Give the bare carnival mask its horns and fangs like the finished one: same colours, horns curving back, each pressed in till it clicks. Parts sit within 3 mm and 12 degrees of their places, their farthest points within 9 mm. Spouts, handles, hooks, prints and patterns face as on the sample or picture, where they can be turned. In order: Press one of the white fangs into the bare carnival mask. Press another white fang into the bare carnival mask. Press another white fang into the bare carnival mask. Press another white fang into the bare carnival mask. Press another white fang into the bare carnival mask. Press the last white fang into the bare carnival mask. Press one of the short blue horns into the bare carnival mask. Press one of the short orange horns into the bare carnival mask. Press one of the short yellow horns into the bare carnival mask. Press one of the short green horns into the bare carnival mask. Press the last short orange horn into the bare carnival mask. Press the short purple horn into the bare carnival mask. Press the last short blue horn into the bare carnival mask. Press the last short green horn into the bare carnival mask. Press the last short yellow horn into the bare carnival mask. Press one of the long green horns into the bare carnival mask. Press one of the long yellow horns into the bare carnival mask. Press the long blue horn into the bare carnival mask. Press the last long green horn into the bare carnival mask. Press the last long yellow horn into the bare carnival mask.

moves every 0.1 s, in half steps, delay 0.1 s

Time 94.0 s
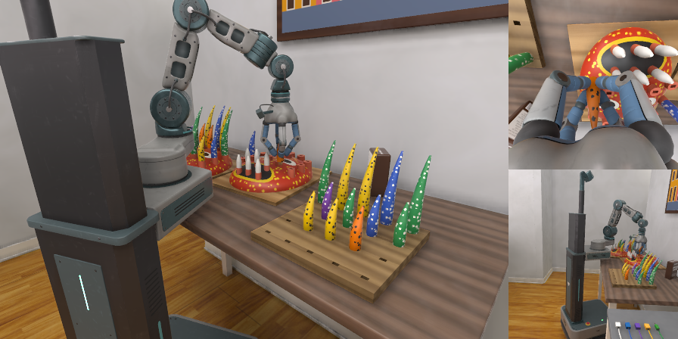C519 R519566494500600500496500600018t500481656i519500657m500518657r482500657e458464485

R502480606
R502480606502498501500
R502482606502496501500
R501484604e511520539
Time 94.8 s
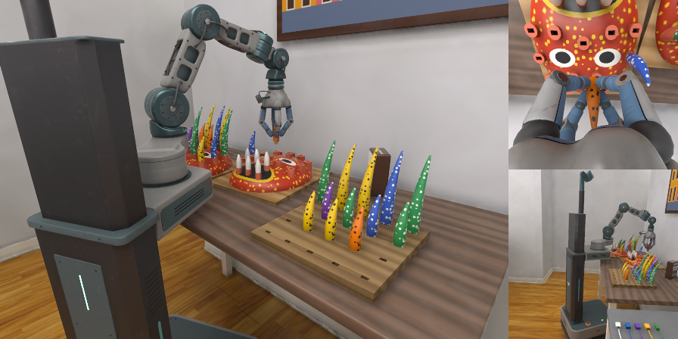C519 R519560535499600501493498600018t500481656i519500657m500518657r482500657e461469499

R501508512
R501502503
hold
hold
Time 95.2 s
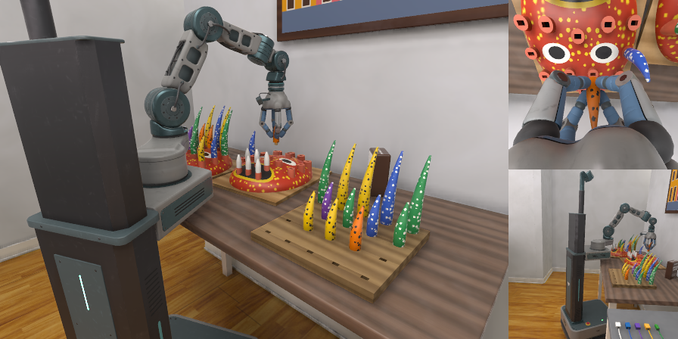C519 R519561538499600502493498600018t500481656i519500657m500518657r482500657e462470501

hold
R500508500501502498500
R500518500501504498500
R500522500500504500500
R500520500498504499500
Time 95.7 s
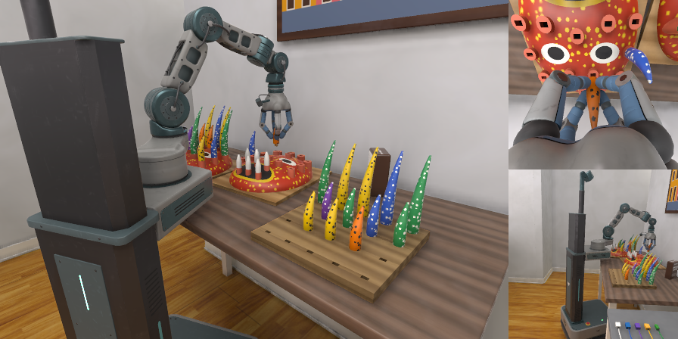C519 R519563538500600503495497600018t500481656i519500657m500518657r482500657e462470501

R500518500
R499514502
R500512500
R500512500
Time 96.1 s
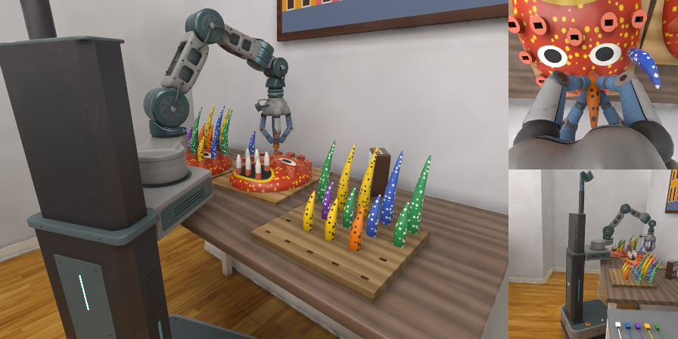C519 R519567538501600502497498600018t500481656i519500657m500518657r482500657e463472502

R500514500
R500514500
R500514500
R500514500
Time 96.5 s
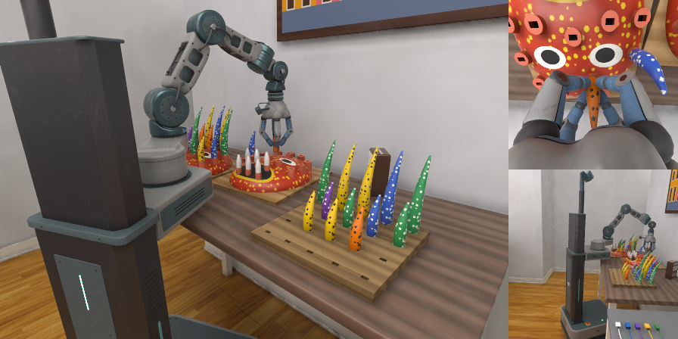C519 R519570538501600502496498600018t500481656i519500657m500518657r482500657e464472502

R500518500
R500522500t500518490m500468478
Rt500519489m500468479
hold
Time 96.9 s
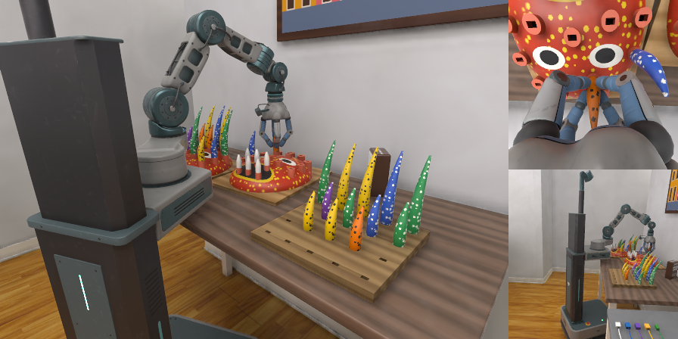C519 R519571538501600502496498600018t500481656i519500657m500518657r482500657e465472502

hold
R501510498
R501500498
R501498498
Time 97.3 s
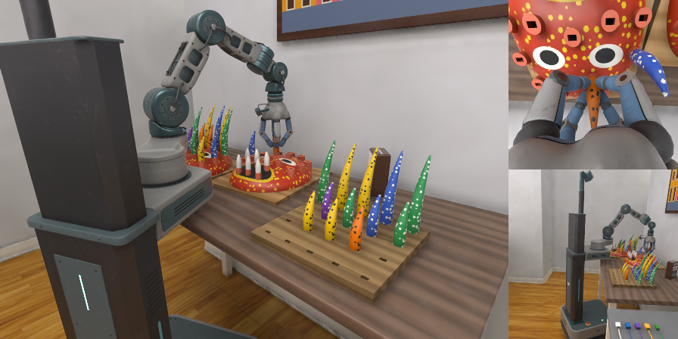C519 R519571538501600502496498600018t500481656i519500657m500518657r482500657e464472502

Rt500515492i475500485m500475485r525500485
Rt500505498i491500496m500491496r509500496
R503500499t500499500i501500500m500501500r499500500
Rt500497500i503500500m500503500r497500500
R500494500t500496500i504500500m500504500r496500500
R502474501
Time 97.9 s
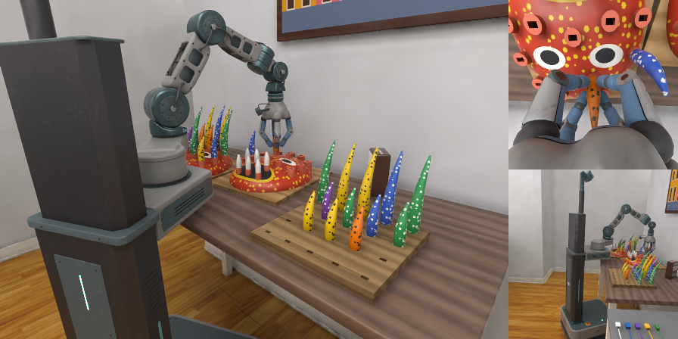C519 R519570538501600502497498600024t500478656i522500657m500521658r479500657e465472502

R501450503497500501500t500499500
R501428503t500499501i502500500m500503500r497500500
R504418500t500498501i502500500m500503500r497500500
R505432482i502500500
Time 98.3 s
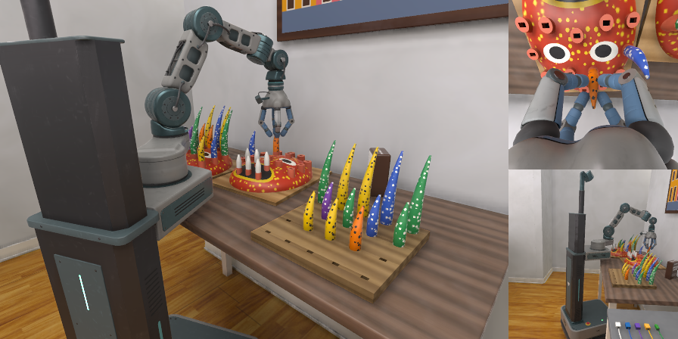C519 R519558538501600501497499600029t500476657i524500657m500524658r476500657e462470501

R506456462499502502500t500498501r498500500
R508484432i501500500m500501500
R509504408
R509514395
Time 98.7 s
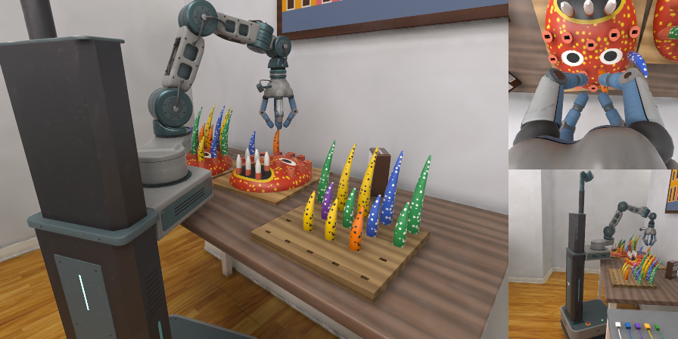C519 R521551527500600501498499600034t500474658i526500657m500526658r474500657e460467496

R510516393
R510514391
R509514390498502499500
R508514392
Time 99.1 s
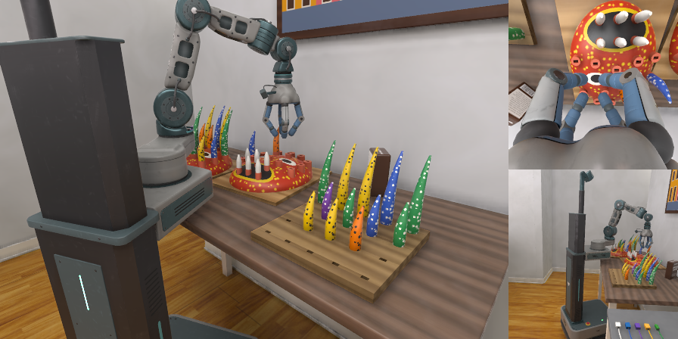C519 R523554504500600501498499600034t500474658i526500657m500527658r473500657e457464488

R510516393
R510516393499502502500
R510514391
R509514390
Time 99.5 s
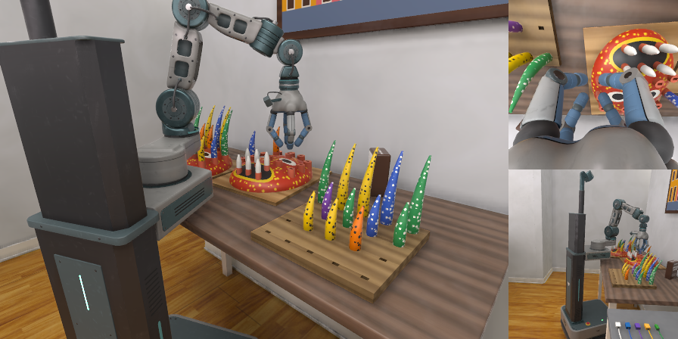C519 R525557480500600501499499600034t500474658i526500657m500527658r473500657e459463482

R508514392498502499500
R510516393e527508473
R510514393e532512467
R510514391
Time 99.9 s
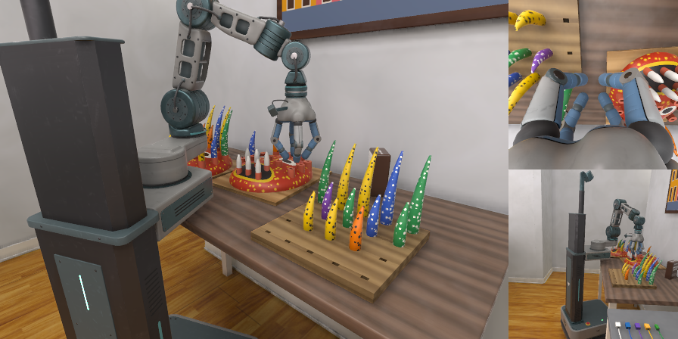C519 R527561456500600501500499600034t500474658i526500657m500527658r473500657e464463476

R508514392498502499500
R510516391
R510516393
R508518401500502500500
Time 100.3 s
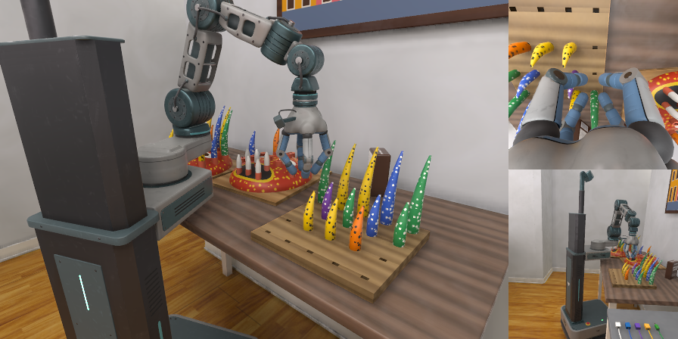C519 R529564433500600501501499600034t500474658i526500657m500527658r473500657e473465467

R507524411
R504542444
R500560473
R497566492
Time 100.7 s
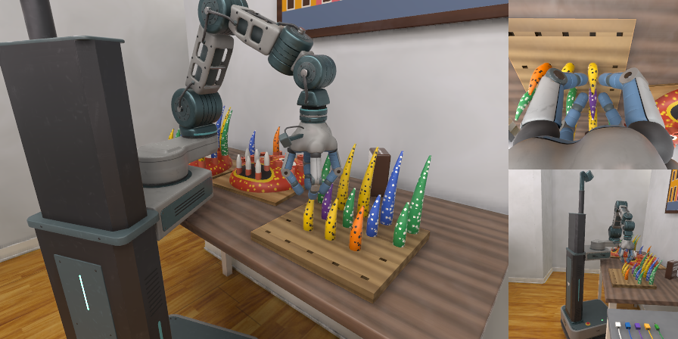C519 R530571417500600501501499600034t500474658i526500657m500527658r473500657e482469456

R496564498
R497552501
R497540501
R498528499
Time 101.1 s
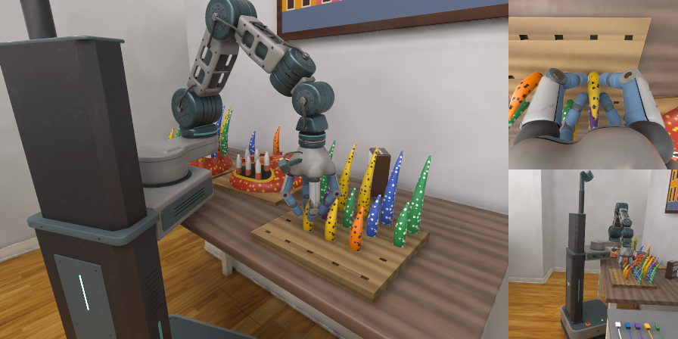C519 R530584416500600501501499600034t500474658i526500657m500527658r473500657e486473452

R500518500
R500510500
hold
hold
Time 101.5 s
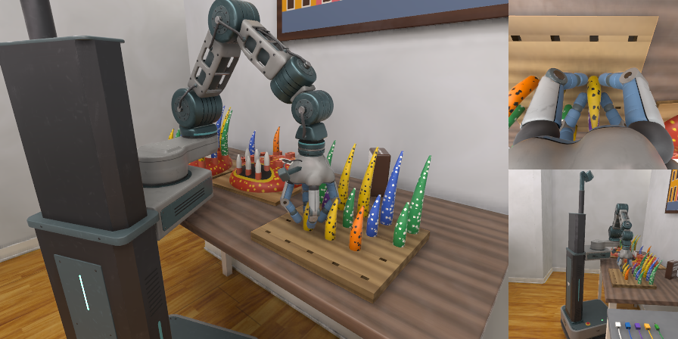C519 R530588416500600501501499600034t500474658i526500657m500527658r473500657e488475450

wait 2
R497500501497500501500t500506500i496500500m500495500r504500500
hold
Rt500506500i496500500m500495500r504500500
Rt500506500i496500500m500495500r505500500
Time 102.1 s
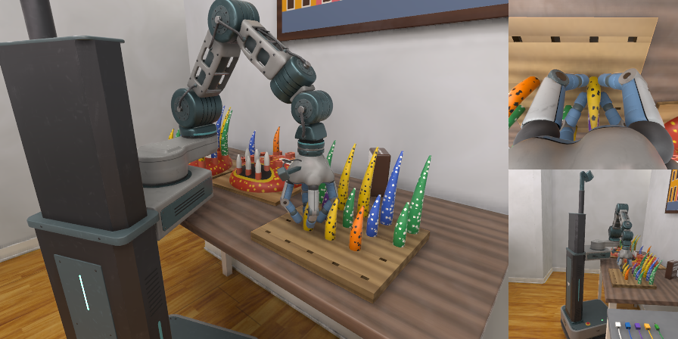C519 R529587416500600500501500600027t500478658i524500657m500524658r476500657e488475451

Rt500506500i496500500m500495500
Rt500500499i496500500m500500499r505500500
R500500500i501500500m500500499r505500500
Rt500511495i488500494m500485493r511500494
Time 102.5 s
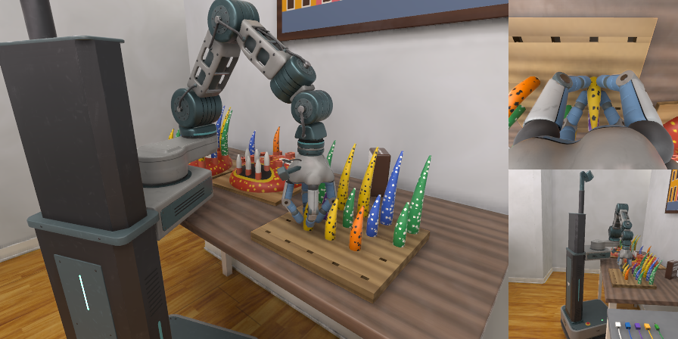C519 R529587416500600500501500600023t500480658i521500658m500522658r480500658e488475451

Rt500520491i476500487m500473486r523500487
Rt500522489i470500482m500469482r527500483
R500496500t500517491i475500486m500474486r521500487
R500480500
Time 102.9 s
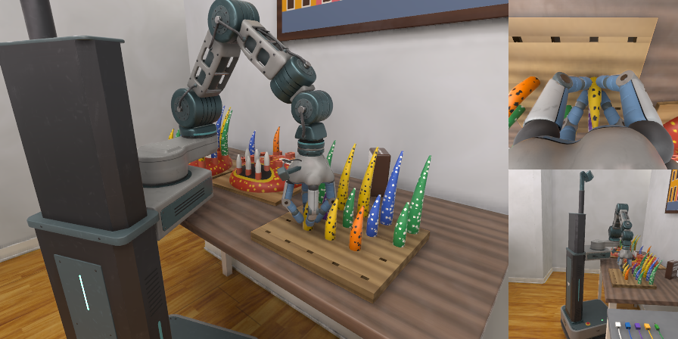C519 R529587416500600500501500600018t500483657i520500657m500520657r483500657e488475451

R499462506
R497460528r520500488
R497468555
R494474582
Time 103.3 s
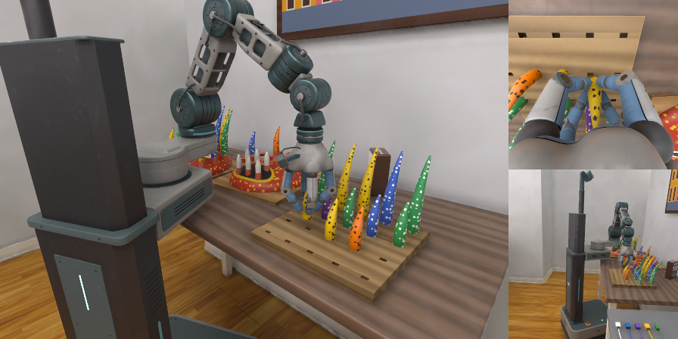C519 R529580420500600500502500600018t500483657i520500657m500520657r483500656e485472454

R492476599
R491478605500498500500
R493480606t500518490i472500483m501471483r524500485
R493480606502498501500t500521489i469500481m501468481r527500483
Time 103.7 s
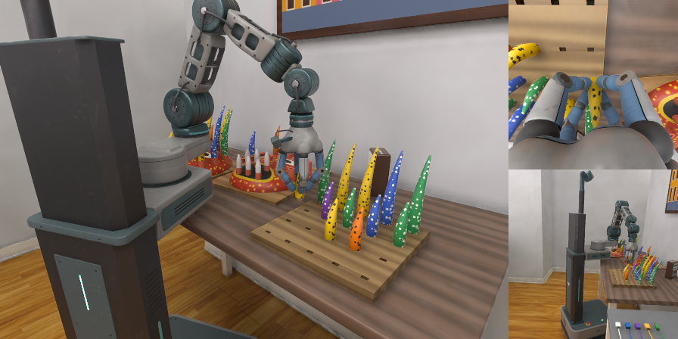C519 R527575441500600499501501600018t500483657i520500657m500520657r483500656e477468466

R492482608502498501500t500522487i467500478m501466478r529500480
R490482607502496501500m501466478
R490482607m501466478
R490482607m501466478
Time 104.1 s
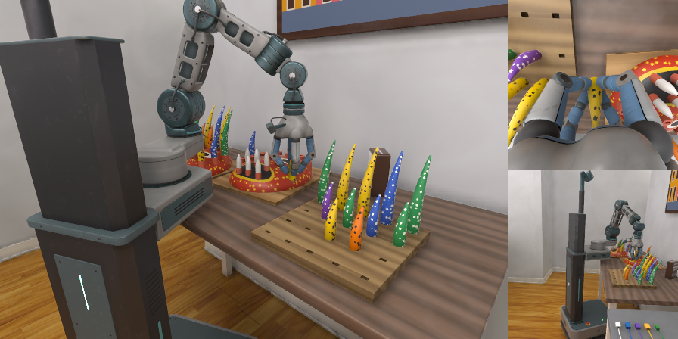C519 R525571465500600499499501600018t500484657i520500657m500520657r483500656e468465476

R486482607500498500500m501466478
R484480606501496498500m501466478
R481480605503496499500m502466478
R474482604i467501478m502466478
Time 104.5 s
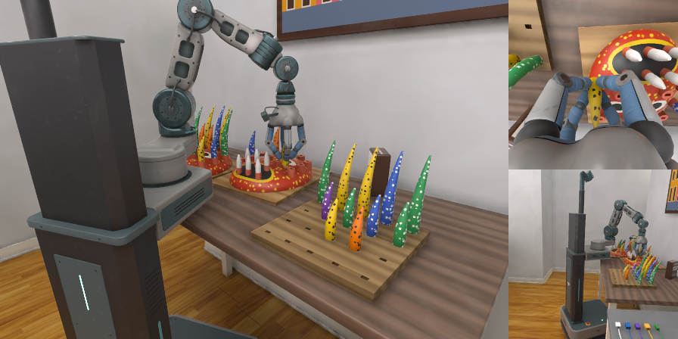C519 R522567488501600499497501600018t500484657i520500657m500520657r483500656e461464483

R468482603502498501500m502466478
R461482599500496500500m502466478r529501481
R452482595i466501478m502466478r529501481
R437482585502498501500m502466479r529501481
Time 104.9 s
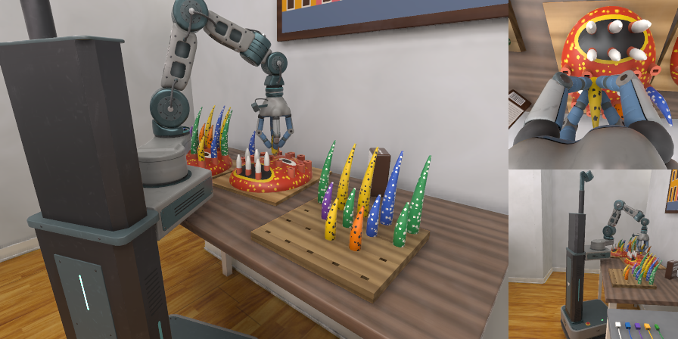C519 R514563510500600499495501600018t500484657i520500657m500520657r483500656e455464489

R424482574502498501500t501522488i466501477m502466478r529501481e444500512
R415488562i466501477m502466478r529501481
R412496554502498501500i466501477m502466478r529501481
R425510542504498502500t501522488i466501477m502466478r529501481
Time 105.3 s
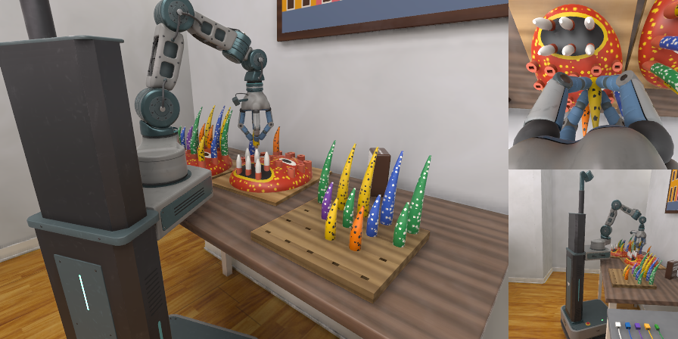C519 R497560526500600500494500600018t500484657i520500657m500520657r483500656e444464492

R442522531504498502500i466501477m502466478r529501481
R465526520i466501477m503466478r529501481
R486524511502500501500t501521488i466501477m503466478r529501481
R496514503t501521488i466501477m503466478r529501481
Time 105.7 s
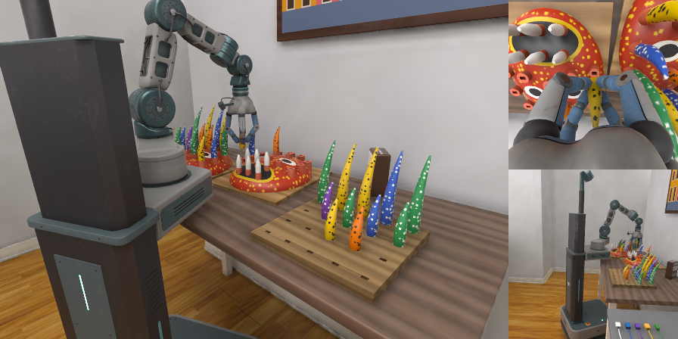C519 R486565532500600501493499600018t500484657i520500657m500520657r483500656e437463492

Rt501522488i466501477m503466479r529501481
R501500498t501522488i466501477m503466479r529501481
Rt501522488i466501477m503466479r529501481
Rt501522488i466501477m503466479r529501481
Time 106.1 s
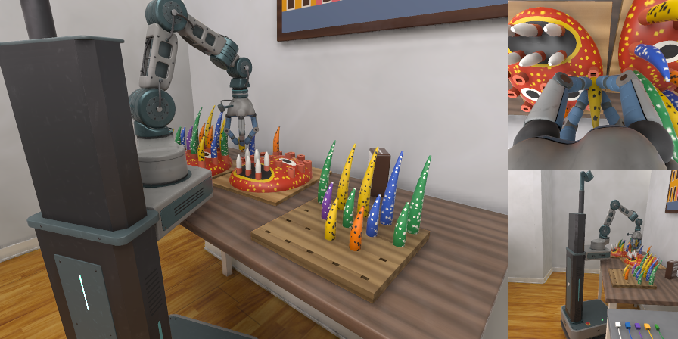C519 R486566532499600502493498600018t500483657i520500657m500520657r483500656e438464492

Rt501522488i466501477m503466479r529501481
Rt501522488i466501477m503466479r529501481
Rt501521488i466501477m503466479r529501481
R500502500t501521488i466501476m503466478r529501481
R500508500499498502500t501521488i465501476m503466478r528501481
R500516500498498504500t501521488i465501476m503466478r528501481
R502520501498498504500t501521488i465501476m503466478r528501481
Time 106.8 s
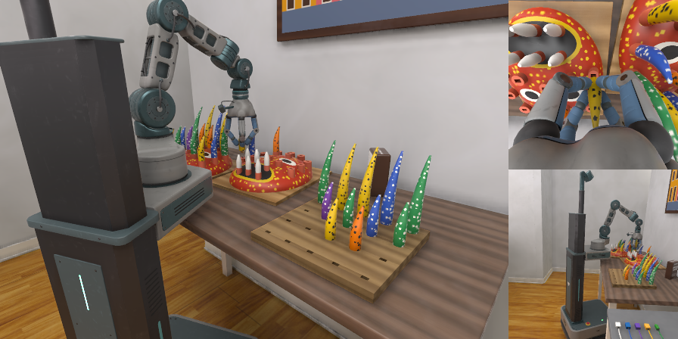C519 R486567532498600501493499600018t500483657i520500657m500520657r483500656e439464493

R502520501t501521488i465501476m503466478r528501481
R500516500t501521488i465501476m503466478r528501481
R500514500t501521488i465501476m503466478r528501481
R500512500t501521488i465501476m503466478r528501481
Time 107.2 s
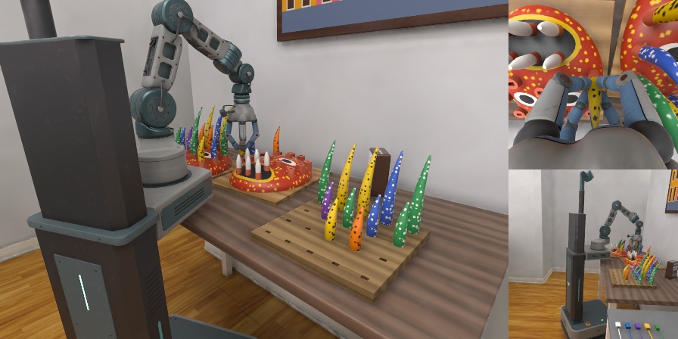C519 R486571532497600501492499600018t500483657i520500657m500520657r483500656e441465495

R500512500t501521488i465501475m504466478r528501481
R500514500t501521489i465501476m504466479r528501482
R500516500t501521489i465501476m504466479r528501482
R500514500t501521488i465501475m504466478r528501481
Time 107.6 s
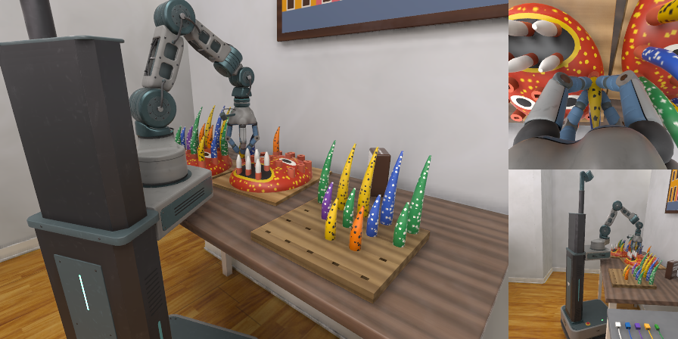C519 R486574532497600501492499600018t500483657i520500657m500520657r483500656e443465496

R500516500t501521488i466501476m504466478r528501481
R500520500t501521489i466501477m504466479r528501482
R499522502t500523486i468500479m500466478r529500480
R499522502
hold
